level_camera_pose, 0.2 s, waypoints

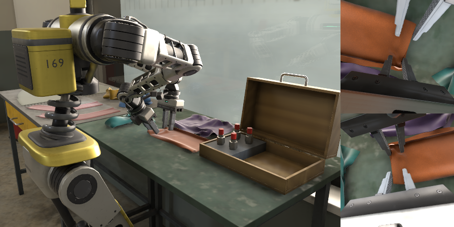R -74 428 1239, 42 82 39, 68 0 -74, 29. L -15 432 1285, -12 98 -12, -68 1 74, 27. Base. Camera 1207, 0 28 96, 100 1 0
R481607560542582539568500426029 L496608571488598488432501574027 B500500500

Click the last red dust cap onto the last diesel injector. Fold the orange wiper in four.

R483608559542582538567501425017 L497609570488599488432500573018
